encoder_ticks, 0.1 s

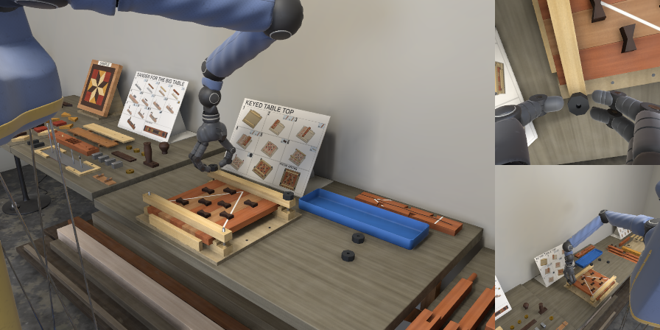R joints 75 53 -106 103 -64 -16 -2, 657 -360 87, 0 -1 -100, -77 64 -1, 42, tips 0 -33 159, 15 31 160, -15 32 160. Torso joints 900. Base. Camera -776 -992 724, 88 31 -37, 32 -95 -2
2899,2649,837,3215,1320,1870,2021,42,0,-33,159,15,31,160,-15,32,160,900,0,0,2048

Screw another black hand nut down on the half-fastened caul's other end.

2919,2644,807,3215,1337,1878,1776,43,0,-34,159,15,32,160,-15,32,160,900,0,0,2048
